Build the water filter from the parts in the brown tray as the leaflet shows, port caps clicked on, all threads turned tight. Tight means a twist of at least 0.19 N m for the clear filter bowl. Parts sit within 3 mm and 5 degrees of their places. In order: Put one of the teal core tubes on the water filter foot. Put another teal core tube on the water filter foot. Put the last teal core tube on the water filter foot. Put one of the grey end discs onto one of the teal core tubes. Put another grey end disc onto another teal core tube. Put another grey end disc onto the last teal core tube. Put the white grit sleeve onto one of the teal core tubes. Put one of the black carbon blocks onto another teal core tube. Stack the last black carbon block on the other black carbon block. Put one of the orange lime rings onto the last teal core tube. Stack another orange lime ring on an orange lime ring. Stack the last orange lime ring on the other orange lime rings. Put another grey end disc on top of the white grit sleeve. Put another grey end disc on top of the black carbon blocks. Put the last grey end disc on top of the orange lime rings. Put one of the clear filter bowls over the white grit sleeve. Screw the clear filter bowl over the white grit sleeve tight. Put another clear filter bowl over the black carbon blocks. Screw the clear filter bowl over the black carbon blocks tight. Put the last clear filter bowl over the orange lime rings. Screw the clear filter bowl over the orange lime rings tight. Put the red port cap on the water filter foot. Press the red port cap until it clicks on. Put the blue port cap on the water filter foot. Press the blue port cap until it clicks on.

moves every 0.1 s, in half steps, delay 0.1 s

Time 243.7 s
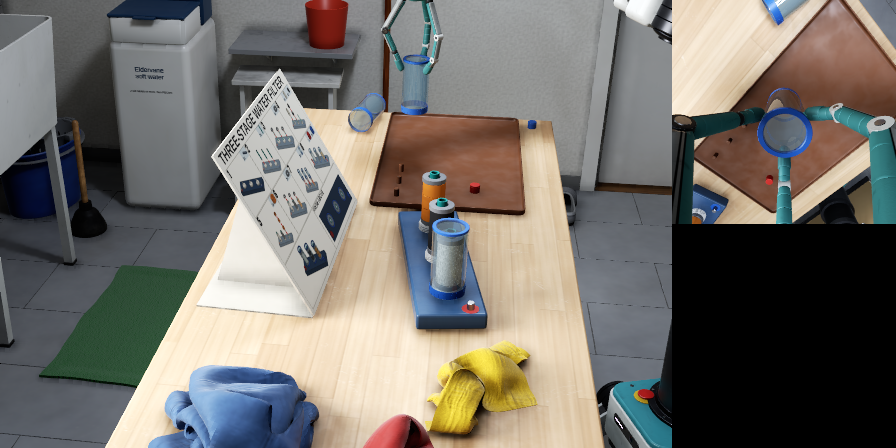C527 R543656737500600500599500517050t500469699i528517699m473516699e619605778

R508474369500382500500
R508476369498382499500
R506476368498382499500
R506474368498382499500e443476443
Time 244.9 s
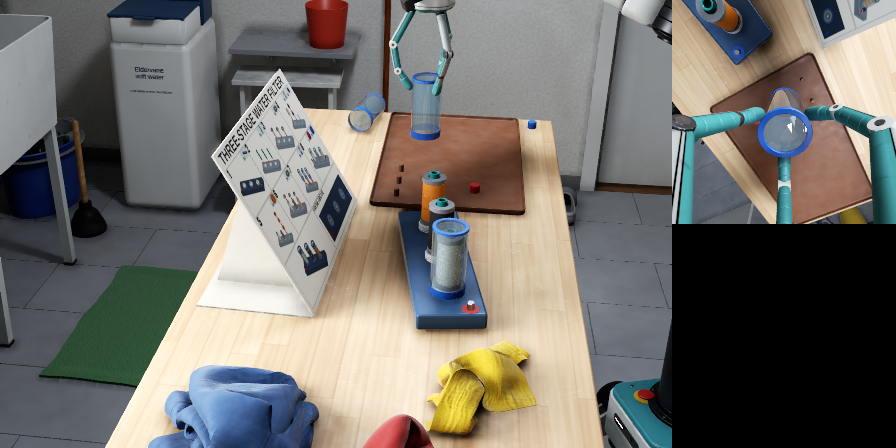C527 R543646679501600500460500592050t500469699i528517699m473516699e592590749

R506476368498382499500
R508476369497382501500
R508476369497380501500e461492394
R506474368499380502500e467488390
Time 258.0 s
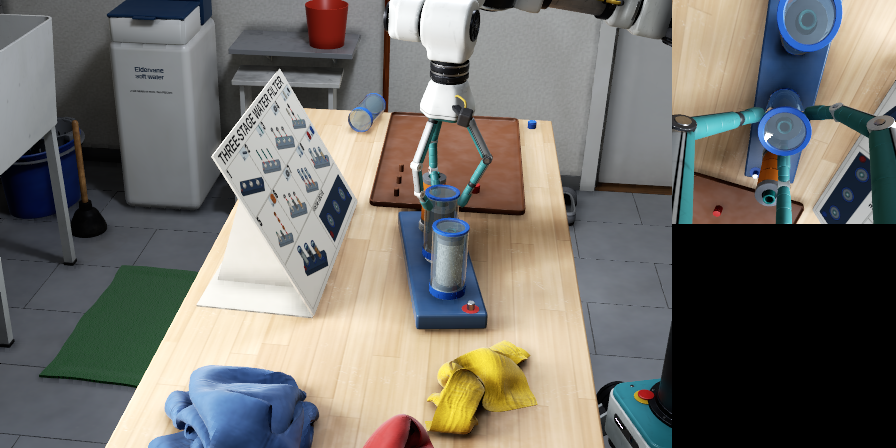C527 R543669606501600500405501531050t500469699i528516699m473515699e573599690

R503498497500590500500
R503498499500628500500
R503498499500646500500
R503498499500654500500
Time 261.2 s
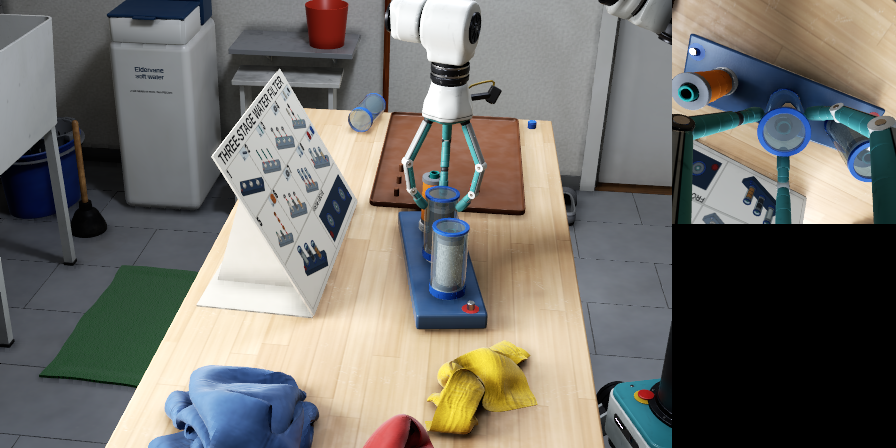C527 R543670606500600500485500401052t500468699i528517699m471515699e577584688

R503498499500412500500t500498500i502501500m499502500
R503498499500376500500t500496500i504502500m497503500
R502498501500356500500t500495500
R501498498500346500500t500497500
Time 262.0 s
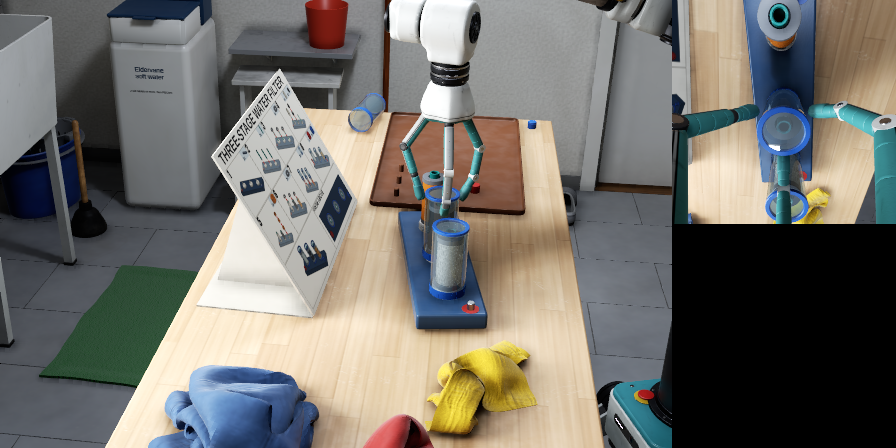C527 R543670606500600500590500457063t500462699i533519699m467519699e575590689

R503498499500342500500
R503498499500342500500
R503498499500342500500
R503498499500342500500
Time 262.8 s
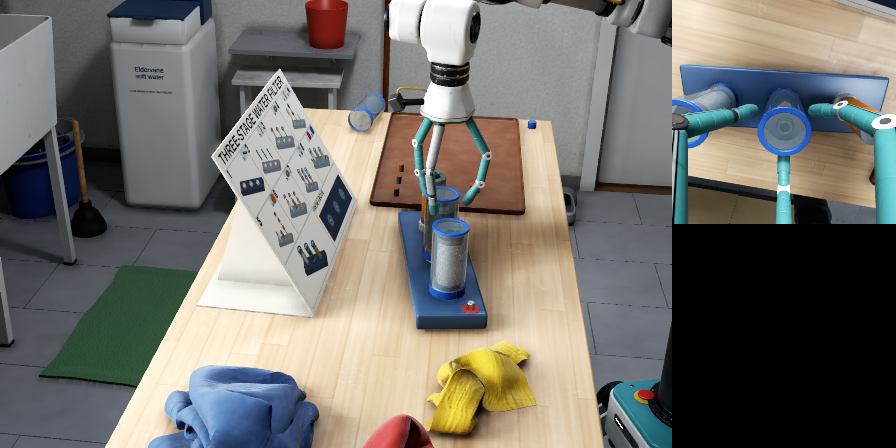C527 R543670606500600500534500594063t500462699i533519699m467519699e573596690

R503498499500340500500
R503498499500340500500
R503498499500340500500
R503498499500342500500
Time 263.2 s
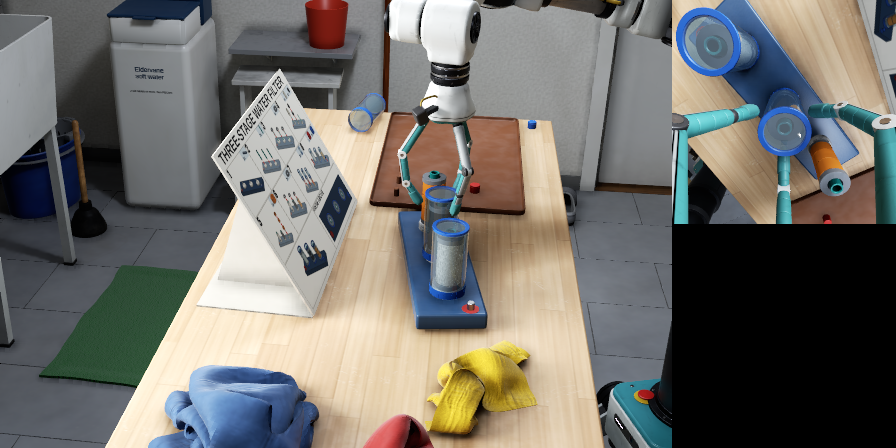C527 R543670606500600500453500588063t500462699i533519699m467519699e573598690

R503498499500350500500
R502498496500388500500
hold
R503498499
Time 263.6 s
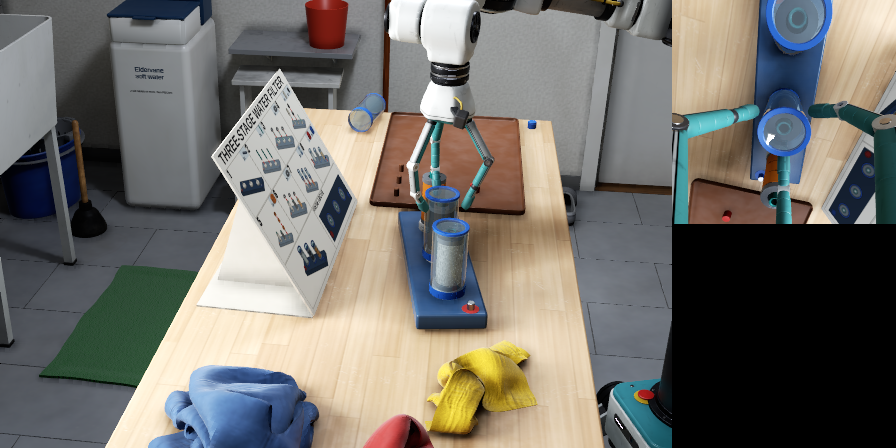C527 R543670606500600500408500539063t500462699i533519699m467519699e572600690

R503498499500490500500
hold
hold
hold
Rt500502500i498499500m502499500
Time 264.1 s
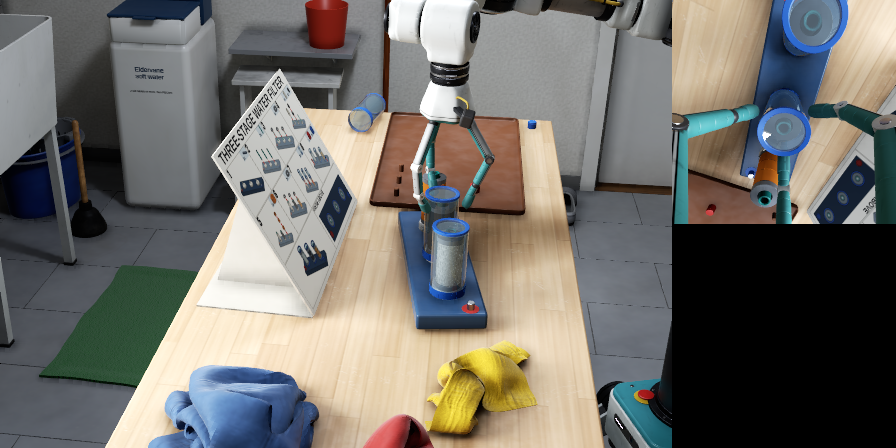C527 R543670606500600500404500527063t500462699i533519699m467519699e572601690

Rt500504500i496498500m504498500
Rm504498500
Rt500504500i496498500m504498500
Rt500504500i496498500m504498500
Ri501500500m504498500
Rt500501500i497498499m503498499
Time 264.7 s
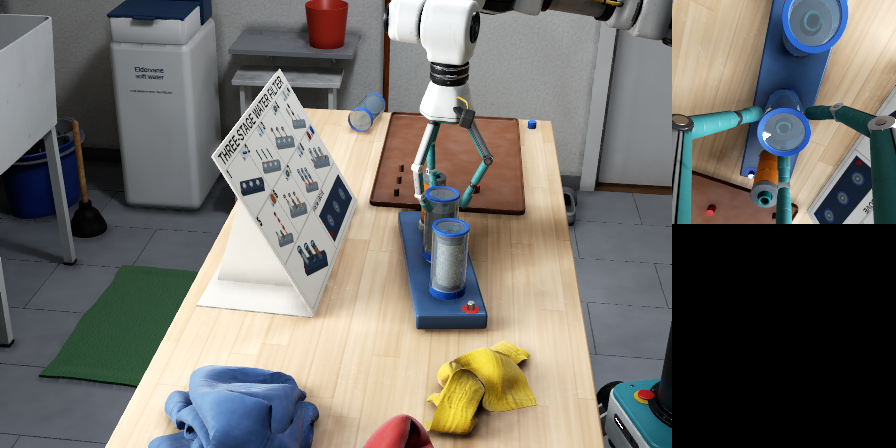C527 R543670606500600500404500527052t500467699i528516699m472516699e572601690

Rt500506499i490494498m510494498
Rt500512498i483490496m516491496
Rt500513497i482490495m518490495
R503496497500506500500t500513497
R503498497500542500500e502490496
R503498497500584500500
R503498497500618500500
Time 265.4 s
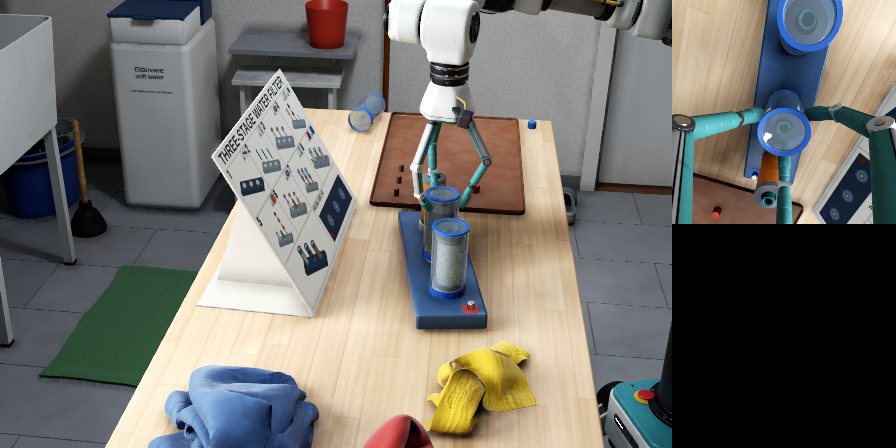C527 R543670606500600500407500536050t500469699i527516699m473516699e572600690

R503498497500636500500
R503498499500642500500
R503498499502644501500
R503498499502644501500
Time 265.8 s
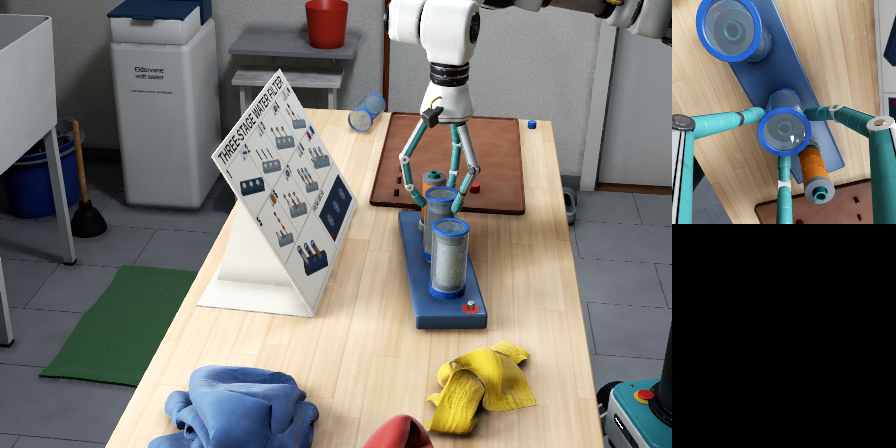C527 R543670606500600500451501587050t500469699i527516699m473516699e573598690

R503498499502644501500
R503498499500646500500
R503498499500646500500
R503498499500646500500e503484497
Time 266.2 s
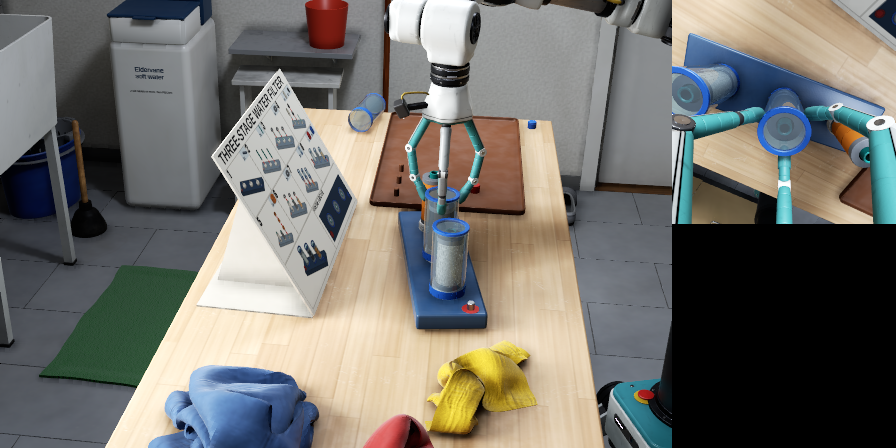C527 R543670606500600500525500597050t500469699i528516699m473516699e573597690

R503498499500646500500
R503498499502646501500
R503498499502646501500
R503498499500644500500
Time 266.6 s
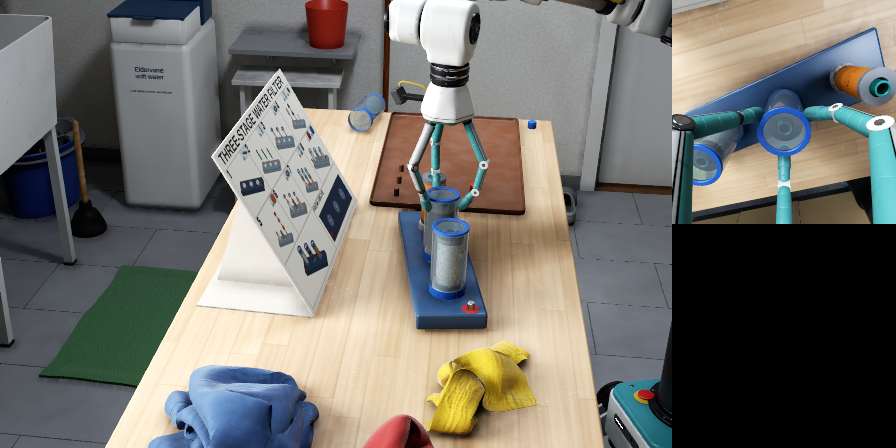C527 R543670606500600500585500552050t500469699i527516699m473516699e574594690

R503498499500644500500
R503498499500646500500
R503498499500646500500
R503498499500646500500
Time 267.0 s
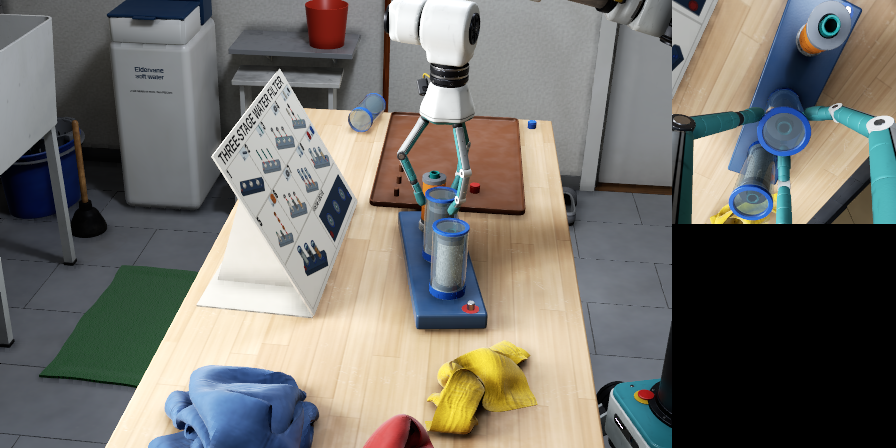C527 R543671606500600500598500479050t500469699i527516699m473516699e574592689

R503498499500646500500
R503498499500646500500m516489495e507480494
R503498499500646500500
R503496497500644500500
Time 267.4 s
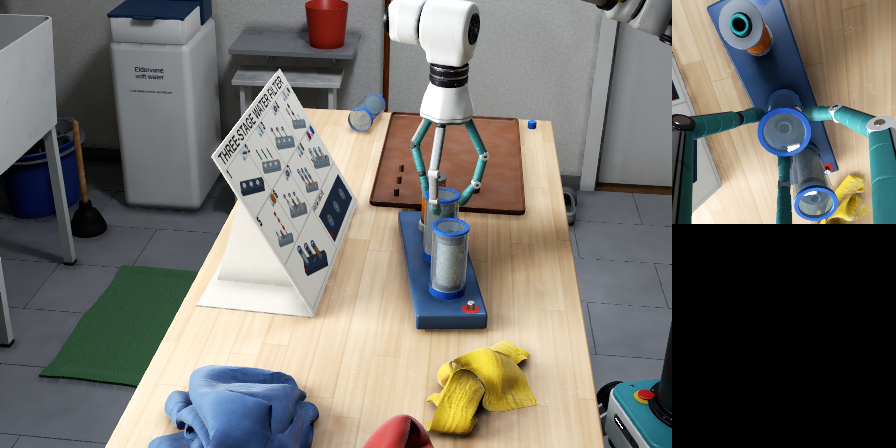C527 R543671606500600500563500422050t500469699i527516699m473516699e575589689

R503498497500638500500
R503498499500602500500
R503496497500562500500
hold
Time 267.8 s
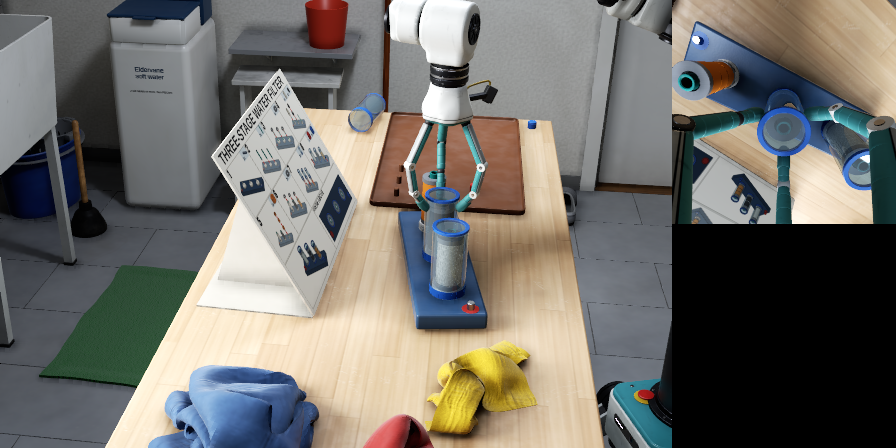C527 R543671606500600500492500400050t500469699i527516699m473515699e576586688

hold
hold
hold
R503498499500498500500t500509498i487493497m513493497
Rt500503499i496498499m504498499
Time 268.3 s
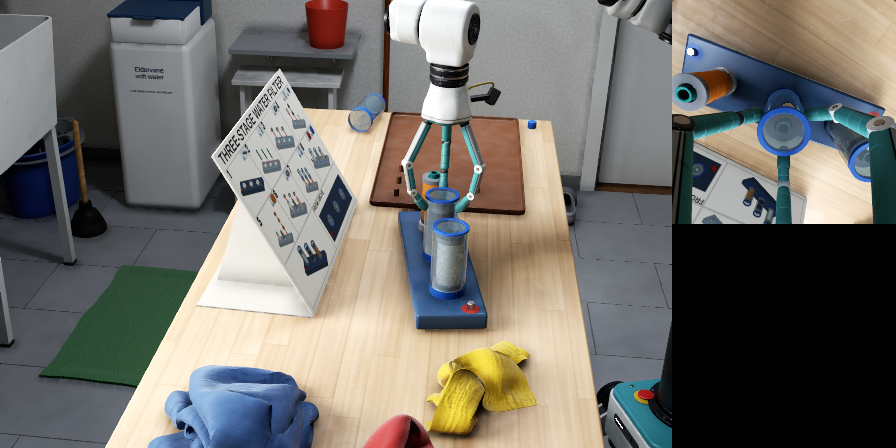C527 R543671606500600500484500401050t500468699i527516699m473515699e577585688

R503498499500494500500t500499500i501500500m499500500
R503498499500486500500t500499500i501501500m499501500
R503498499500452500500t500499500i502501500m499501500
R503498499500412500500t500498500i502501500m499501500
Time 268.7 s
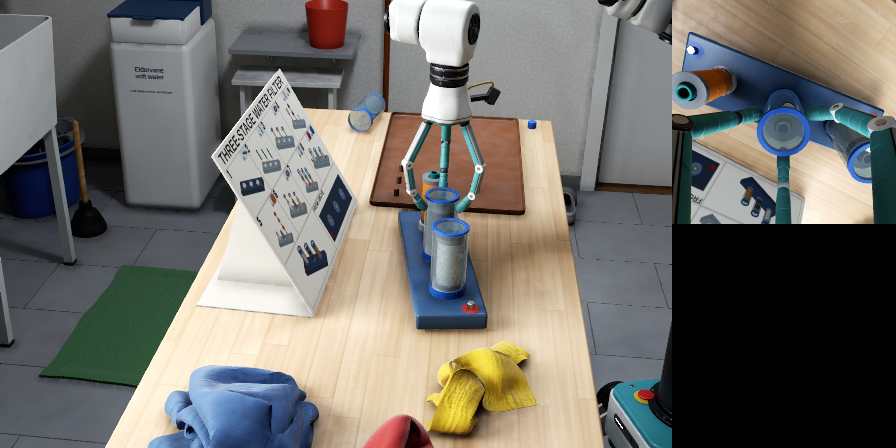C527 R543671606500600500487500401054t500466699i528517699m471516699e576586688

R503498499500376500500t500496500i503501500m497502500
R503498499500354500500t500497500
R503498499499344502500i502501500m497502500
R503498499499342502500i502501500
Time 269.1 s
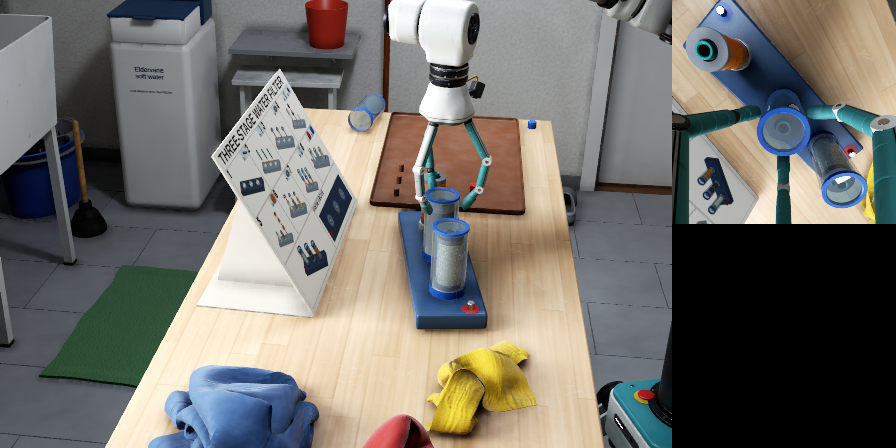C527 R543671606501600500540499408060t500463699i531518699m468517699e575588689

R503498499499340502500t500499500e493518501
R503498499502340501500t500499501
R503498497500340500500m500501500
R503496497500340500500
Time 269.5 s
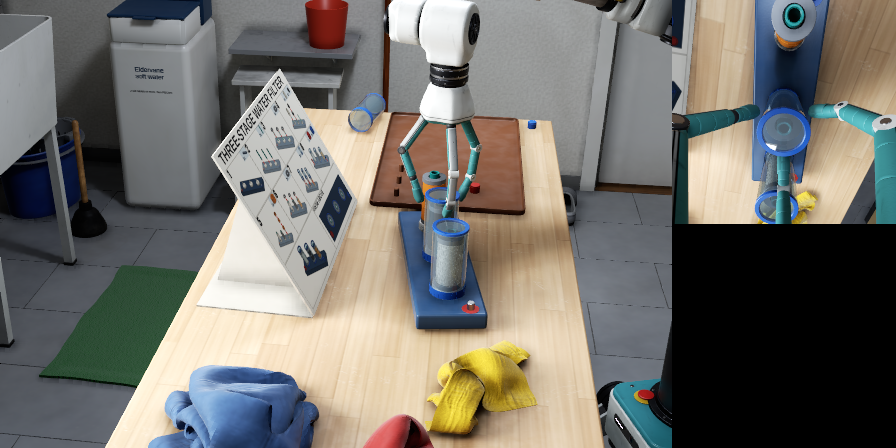C527 R543671606500600500595499468063t500462699i533519699m467518699e574591689

R503498499500340500500
R503498499500340500500
R503498499499338502500
R503498499499338502500
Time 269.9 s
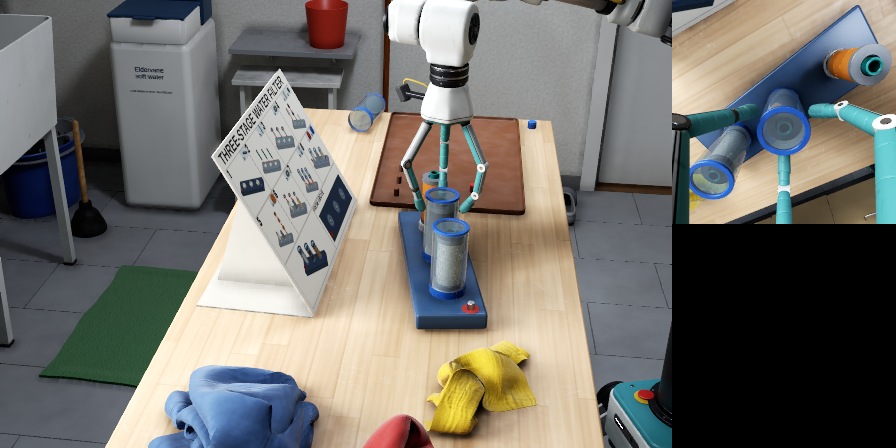C527 R543671606501600500587499550063t500462700i533519699m467519699e574594689

R503498499499340502500
R503498499500340500500e496516498
R503498497500340500500
R503498497500340500500
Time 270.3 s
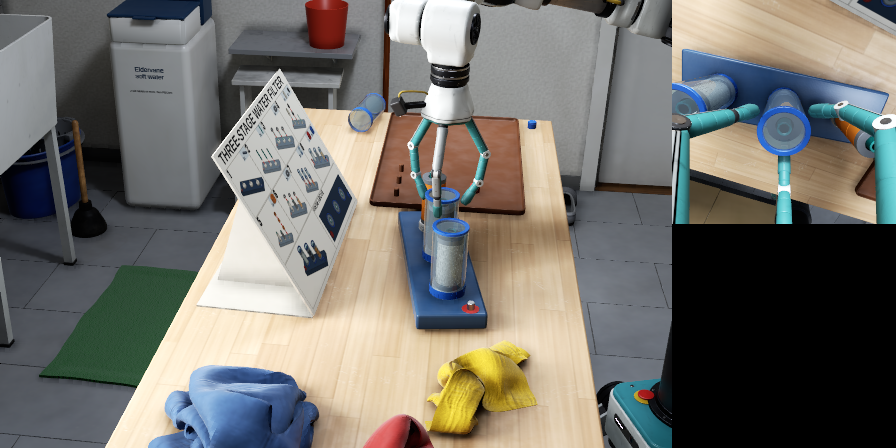C527 R543671606500600500520500598063t500462700i533519699m467519699e573597690

R503498497500340500500
R503498499500340500500
R503498499500338500500
R503498499500346500500
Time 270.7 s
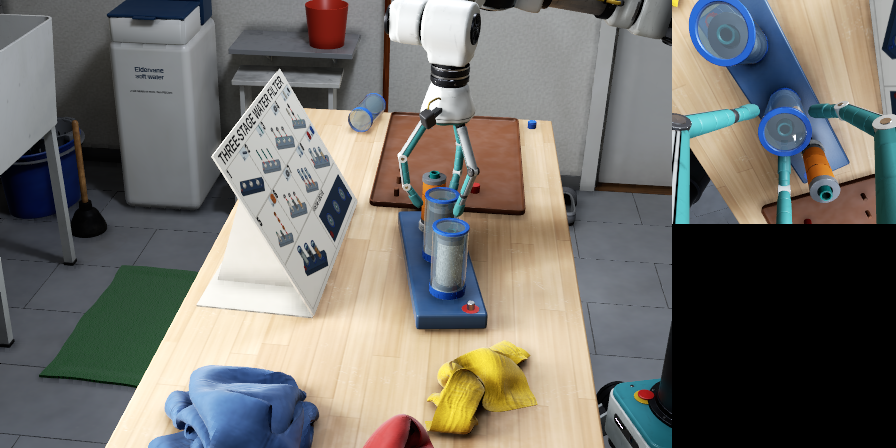C527 R543671606500600500449500586063t500462700i533519699m467519699e573599690

R503498499500386500500e499508502
R503498499500432500500
hold
hold
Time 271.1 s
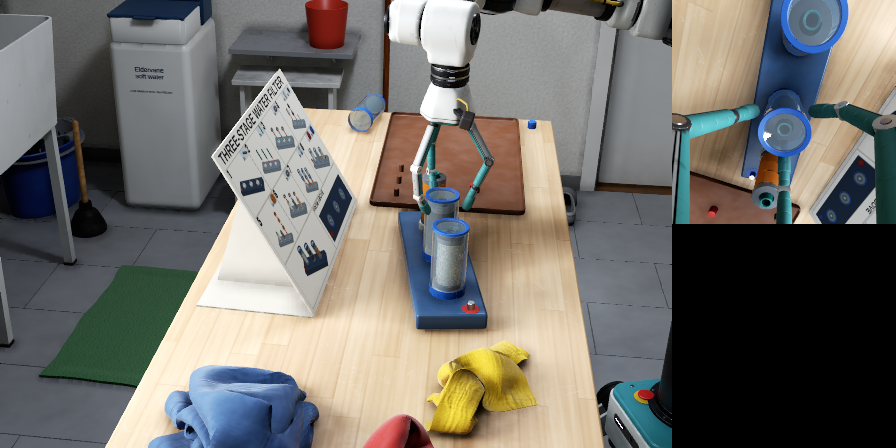C527 R543671606500600500403500525063t500462700i533519699m467519699e572601690

hold
hold
Rt500503500i498499501m502499500
Rt500505500i496498501m504497500
Rt500505500i496497500
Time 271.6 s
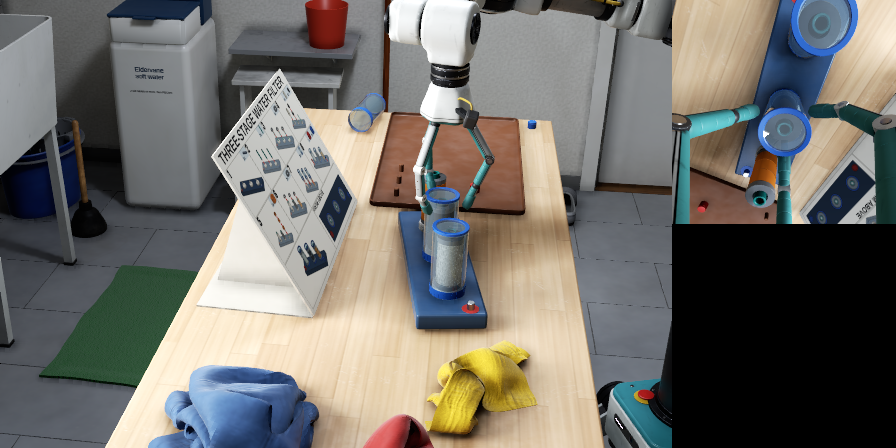C527 R543671606500600500402500520063t500463700i533519699m467519699e572600690

Rt500505500i495497500m504497500
Rt500506500i495497500m504498500
Rt500501500i499499500m501500500
Rt500508498i490494497m510494498
Rt500515495i481488494m520489494
R503498499500508500500t500520494i475485492m526485492
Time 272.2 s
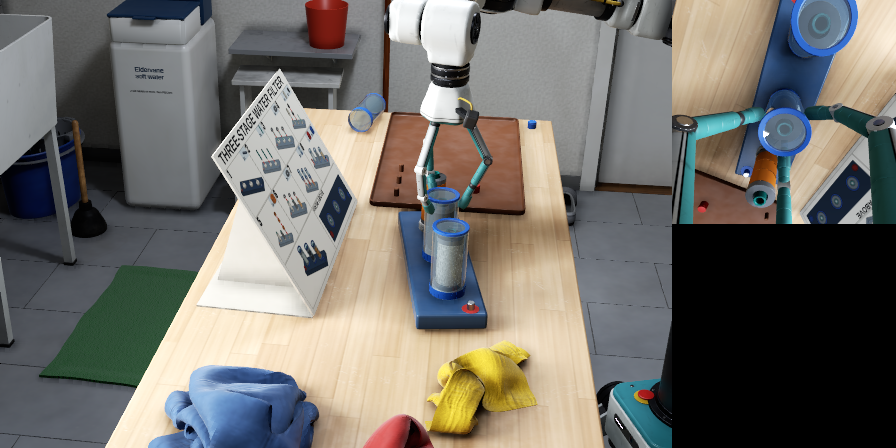C527 R543671606500600500402500520051t500469700i528516700m472516700e572600690

R503498499500542500500m525486492
R501498498500584500500i475485492
R501498498502618501500m523485492
R501498498502636501500
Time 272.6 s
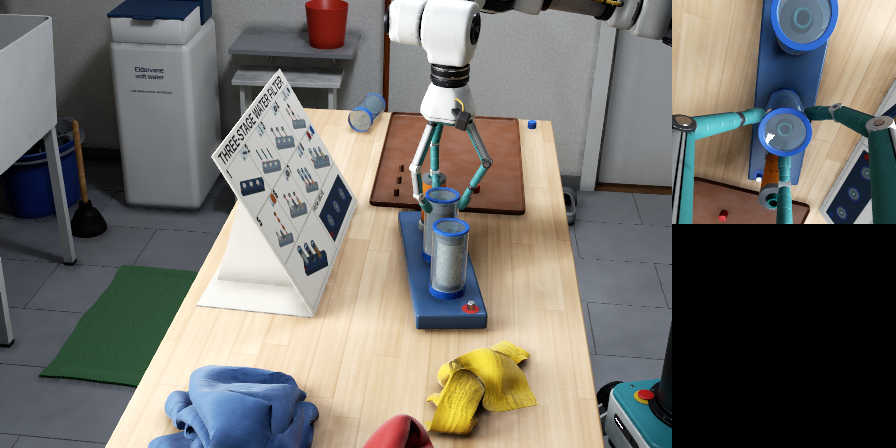C527 R543671606500600500410500543050t500470699i528516699m473516699e572600690

R501498498502642501500
R503498499500644500500e503486499
R503498499499646502500
R503498499500646500500
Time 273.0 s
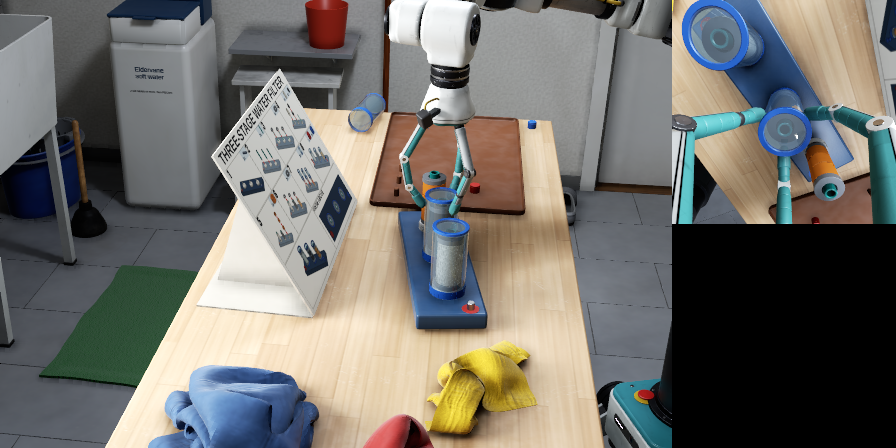C527 R543671606500600500454500589050t500470699i528516699m473516699e573599690

R503498499500646500500
R503498499500646500500
R503498499500646500500
R503498499500646500500
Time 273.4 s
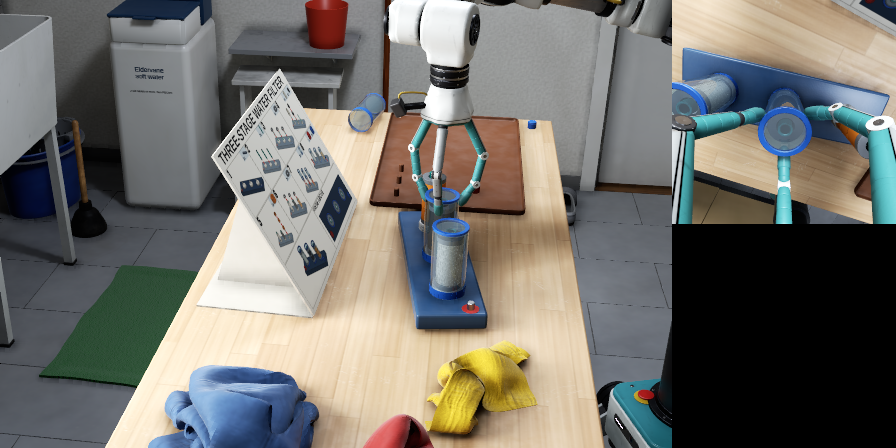C527 R543671606500600500538500593050t500470699i528516699m473516699e573597690

R504498500500646500500
R504498500500646500500
R504498500500646500500e504480495
R504498500500646500500
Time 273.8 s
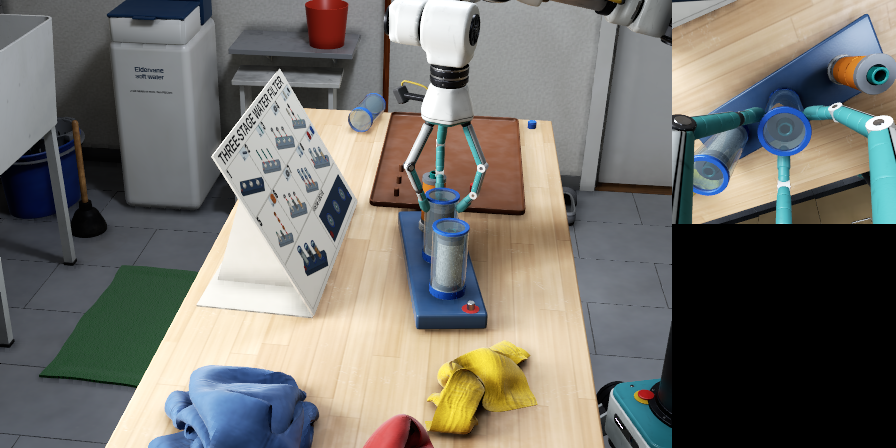C527 R543671606500600500592500540050t500469699i528516699m473515699e574595690

R504498500500646500500
R504498500500644500500
R504498500500644500500
R503498497500640500500
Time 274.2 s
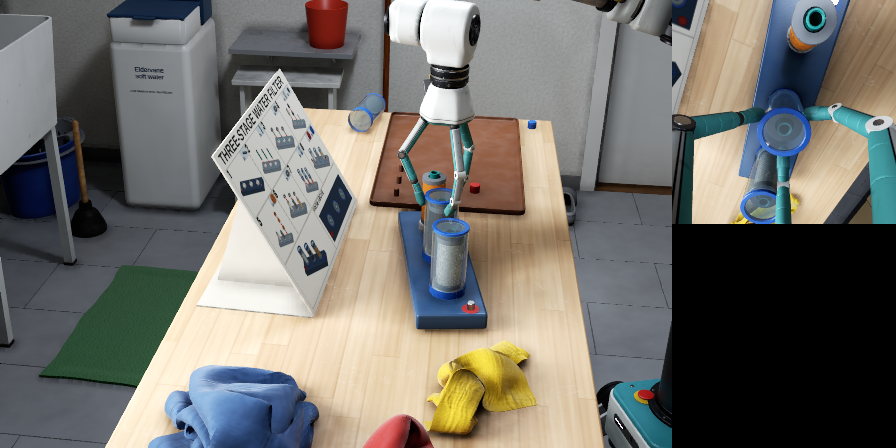C527 R543671606500600500594500465050t500469699i527516699m473515699e574591690

R503498497500618500500
R503498497500590500500
R503498497500568500500i474489492
R504498500500556500500
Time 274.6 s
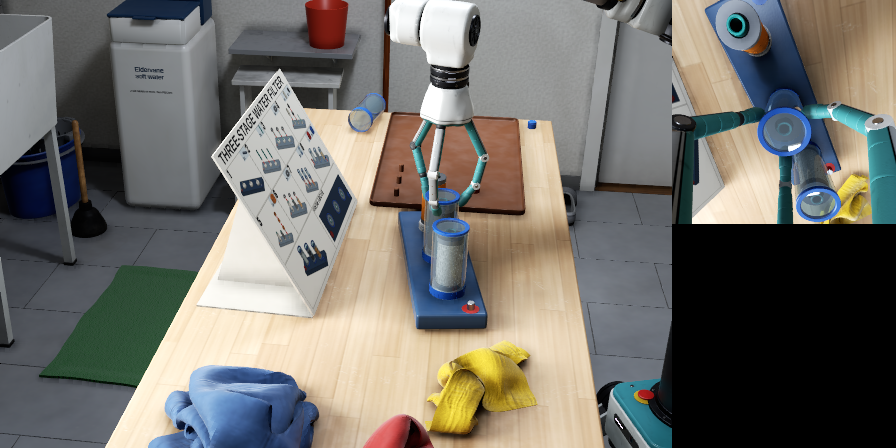C527 R543671606500600500561500421050t500469699i529513699m474517699e575589689

R504496500500552500500i472491492m520482493
R505496498500548500500
R505496498500536500500
Ri471492492m519480493
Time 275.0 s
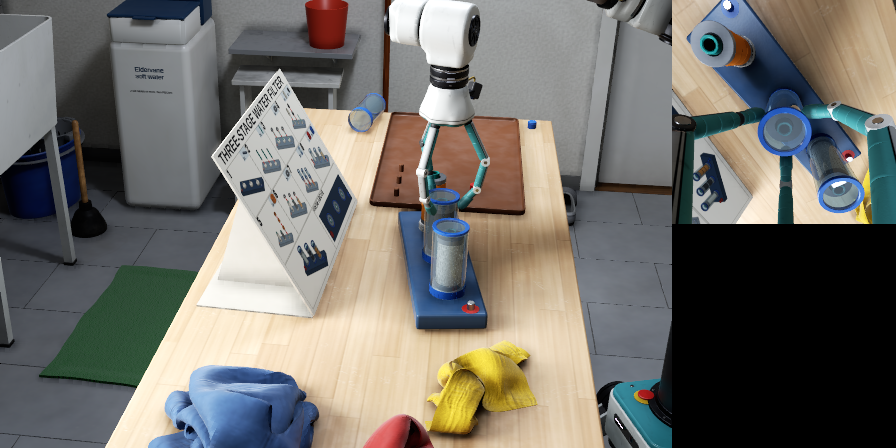C527 R543671606500600500537500407049t500469699i529513699m475518699e575588689

Ri470494492m518479493
Ri470496492m517477493
hold
Ri469497492m517476493
Rt500514497i477497494m513482495
Rt500505499i492499499m504494499
Rt500499500i501500500m500501500
R503494497t500499500i501501500m499500500
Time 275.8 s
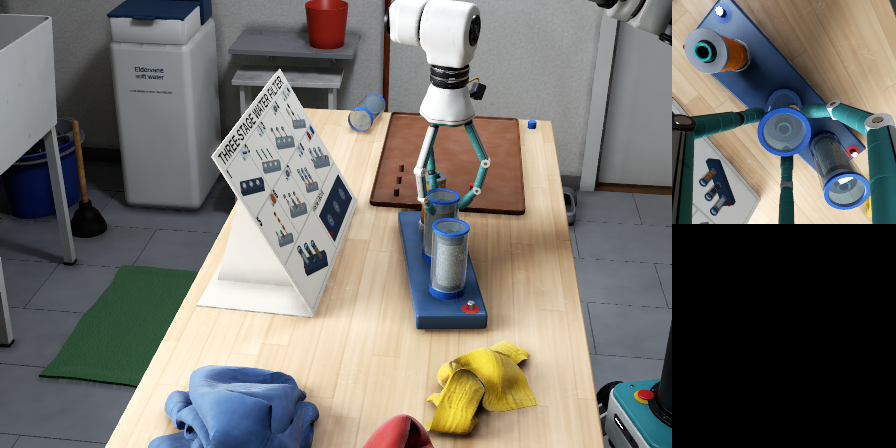C527 R543671606500600500529500404050t500469699i529512699m475519699e576588689

R503492497t500499500i502502500m499500500
R503482499t500498500i502502500m498500500
R503468499t500495500i505504500m495502500
R502444505t500489500i508507500m490503500
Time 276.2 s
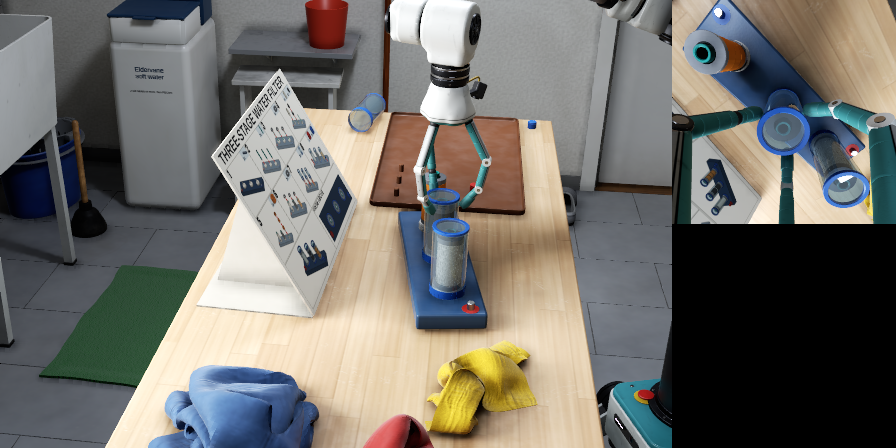C527 R543670606500600500528500404055t500466699i532513699m473520699e576588689

R501428518t500491500i506507500m491502500
R494430555500502500500
R489446594500504500500
R485472628500506500500i500501500e509480614
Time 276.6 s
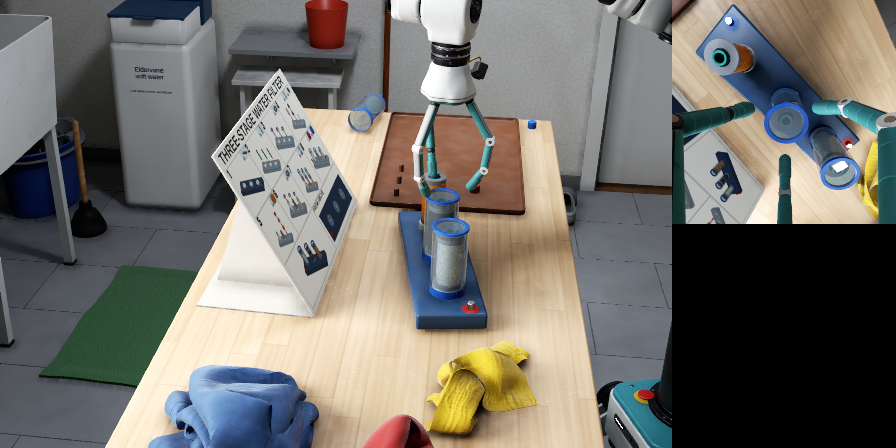C527 R543661608500600500528500404075t500456699i538521699m463523699e577583691

R484490645500508500500
R484504649500512500500
R486510650501514498500
R486512650501516498500
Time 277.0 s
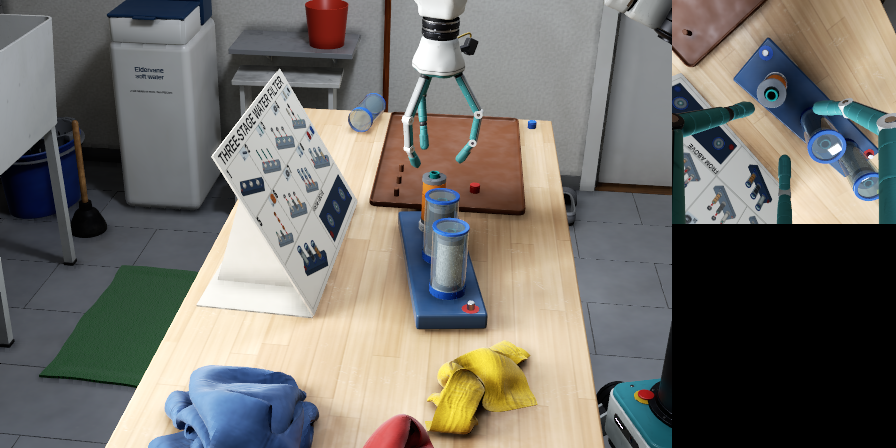C527 R541658629499600499524499403075t500456699i538522699m463523699e579581710

R486512650503516499500
R485512647502516501500
R485512647502516501500
R484512649500516500500
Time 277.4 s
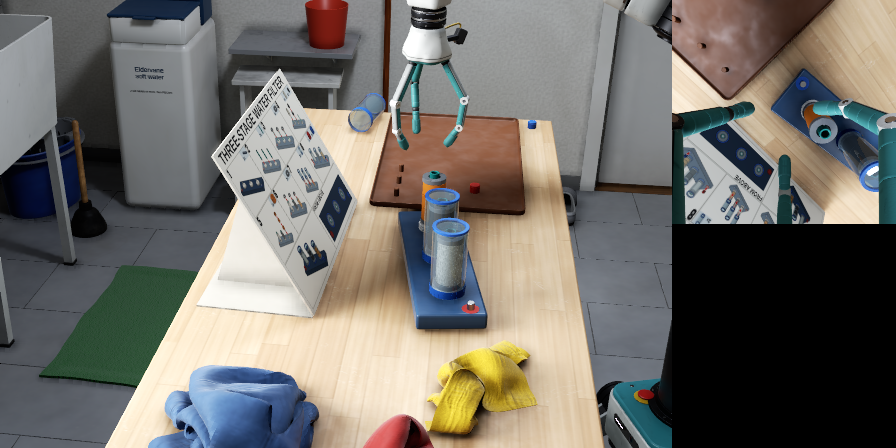C527 R538661652500600499516499401075t500456699i538522699m463523699e584583729

R486512650501516498500e548522606
R486512650501516498500
R486512650503516499500
R484512649502516501500
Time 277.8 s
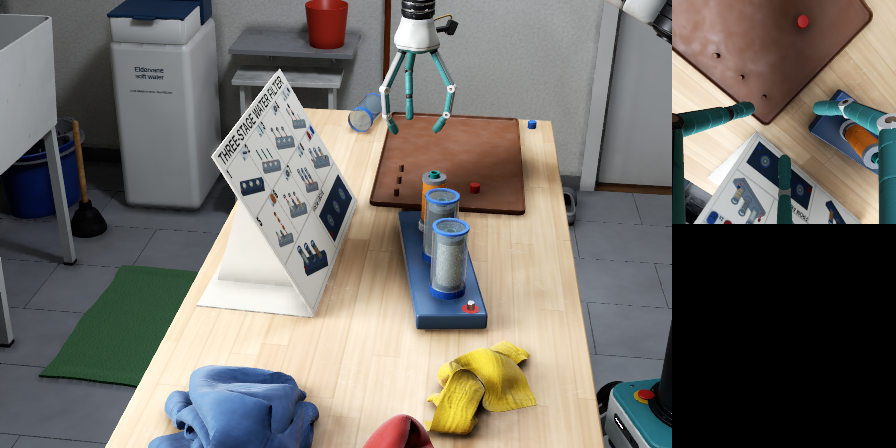C527 R536663675500600499507499400075t500456699i538522699m463523699e591586746

R484512649502516501500
R484512649502516501500
R486512650500516500500e554528569
R484512649500516500500
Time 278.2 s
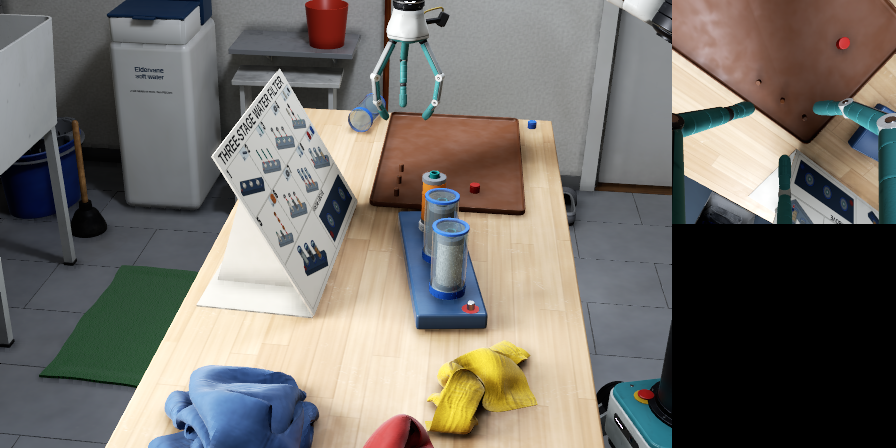C527 R534665699500600499499499400075t500456699i538522699m463523699e600591759

R486512650500516500500
R484512649502516501500
R484512649502516501500m499500500
R484512649502516501500
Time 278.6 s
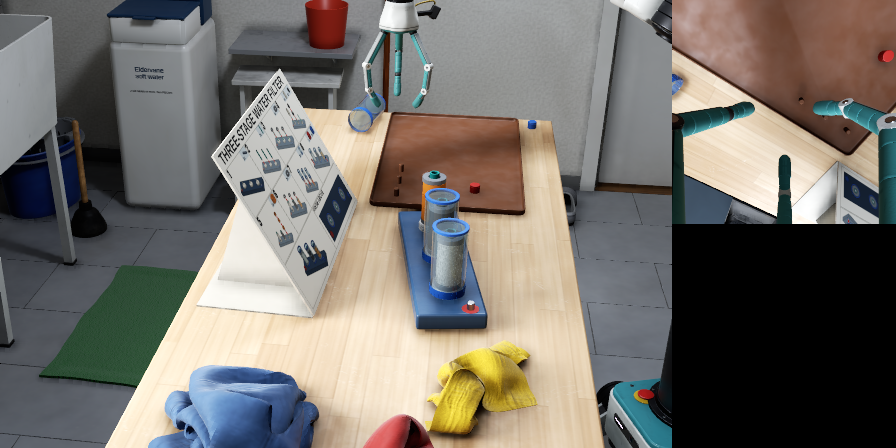C527 R531667722500600499490499401075t500456699i538522699m463523699e608595769

R486512650503516499500
R486512650503516499500e528518524
R486512650502516501500
R486510650502516501500
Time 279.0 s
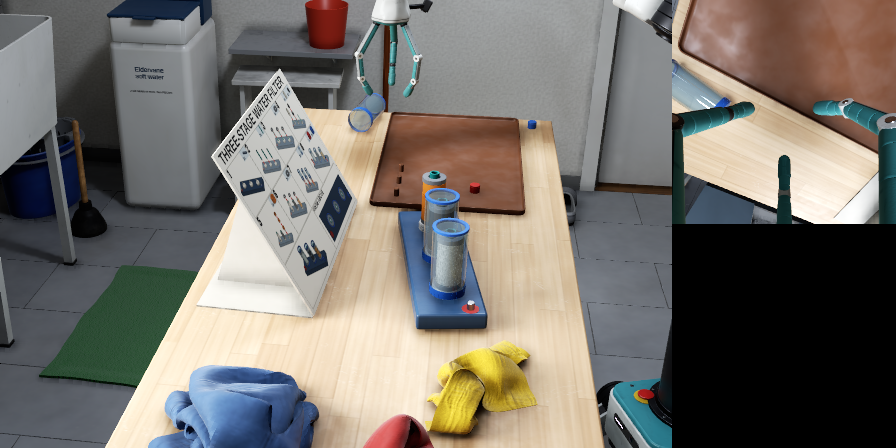C527 R529670745500600499482499402075t500456699i538522699m462522699e614599774

R484510649502516501500
R484512649502514501500
R484514649502514501500
R486520644502512501500
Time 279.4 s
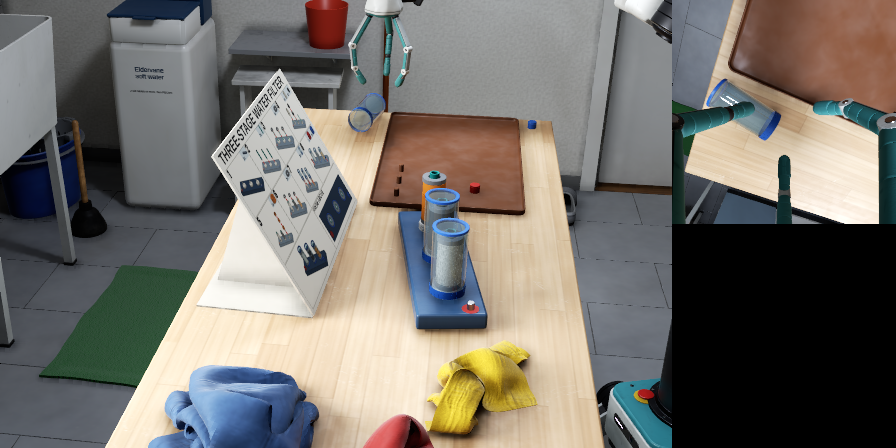C527 R527672769500600499474499404075t500456699i538522699m462522699e616602776

R487526633
R491540606502506501500
R493550576
R498548543
